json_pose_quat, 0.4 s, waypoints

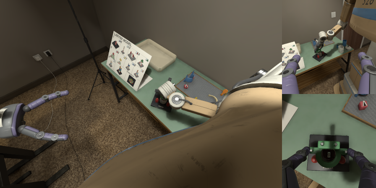R 340 -398 107, 29 -38 -88, -81 -59 -1, 81, tips 0 -50 146, 0 47 147. L 315 91 441, -24 -93 -28, -96 26 -4, 126, tips 0 75 146, 0 -74 147. Base. Camera 73 -37 767, 46 -28 -84, -53 -85 0
{"right": {"position": [0.340, -0.398, 0.107], "rotation": [0.107, 0.864, -0.440, 0.220], "gripper": 0.081, "thumb": [0.000, -0.050, 0.146], "index": [0.000, 0.047, 0.147]}, "left": {"position": [0.315, 0.091, 0.441], "rotation": [0.467, 0.476, -0.642, 0.379], "gripper": 0.126, "thumb": [0.000, 0.075, 0.146], "index": [0.000, -0.074, 0.147]}, "base": [0.000, 0.000, 0.000]}

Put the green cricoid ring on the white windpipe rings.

{"right": {"position": [0.340, -0.400, 0.103], "rotation": [0.103, 0.865, -0.442, 0.215], "gripper": 0.066, "thumb": [0.000, -0.034, 0.145], "index": [0.000, 0.026, 0.145]}, "left": {"position": [0.315, 0.090, 0.441], "rotation": [0.468, 0.476, -0.642, 0.378]}}
